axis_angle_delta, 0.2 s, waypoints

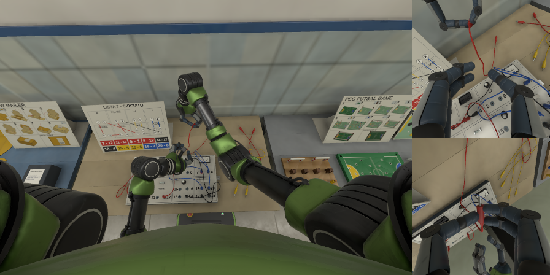R 514 58 235, -32 -29 -90, -30 -87 38, 6, tips 0 -12 129, 12 11 131, -12 11 130. L 384 101 235, 75 -17 -64, -49 -80 -35, 23, tips 0 21 146, 12 -19 147, -12 -19 147. Base. Head 0 62. Camera 96 1 905, 47 0 -88, 0 -100 0

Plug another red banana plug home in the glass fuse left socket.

right position: -1.5 0.8 -1.5; rotation: -0.34 0.91 -0.23 4.4; gripper: 0.0; thumb: 0.0 0.5 -0.3; index: 0.0 -0.5 -0.2; middle: 0.0 -0.6 -0.3
left position: 4.0 0.1 1.4; rotation: 0.00 -1.00 -0.09 11.0; gripper: 2.3; thumb: 0.0 0.0 0.0; index: 0.0 -0.1 0.0; middle: 0.0 0.0 0.0
base: 0.0 0.0 0.0
